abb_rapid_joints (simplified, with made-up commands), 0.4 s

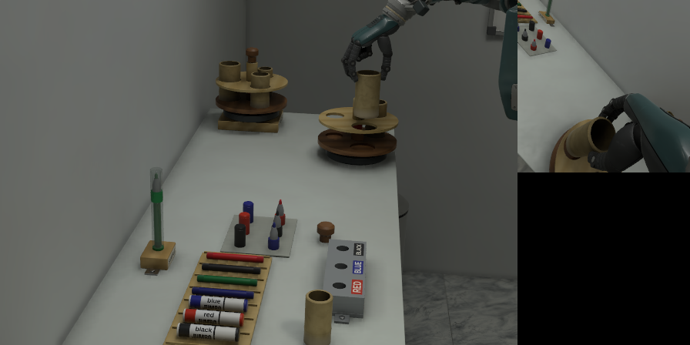R joints 95 56 -86 128 -105 65 -141, 454 -67 220, -1 0 -100, 79 61 -1, 50, tips 15 13 124, 24 78 125, 7 77 125, -10 43 56, -22 42 51. Torso joints 716. Base. Camera -294 1729 723, 46 -81 -36, -86 -50 2
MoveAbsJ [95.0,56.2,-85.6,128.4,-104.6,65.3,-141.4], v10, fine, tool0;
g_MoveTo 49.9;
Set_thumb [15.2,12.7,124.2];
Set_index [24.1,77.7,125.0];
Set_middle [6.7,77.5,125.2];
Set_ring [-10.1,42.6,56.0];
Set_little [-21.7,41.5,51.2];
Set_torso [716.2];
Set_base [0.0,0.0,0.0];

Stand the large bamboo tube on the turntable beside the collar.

MoveAbsJ [94.2,57.1,-86.0,128.2,-105.1,64.5,-142.4], v30, fine, tool0;
g_MoveTo 35.3;
Set_thumb [16.3,38.1,119.7];
Set_index [22.8,65.5,123.1];
Set_middle [6.3,64.2,121.9];
Set_ring [-10.3,42.7,55.9];
Set_little [-21.1,40.6,52.0];
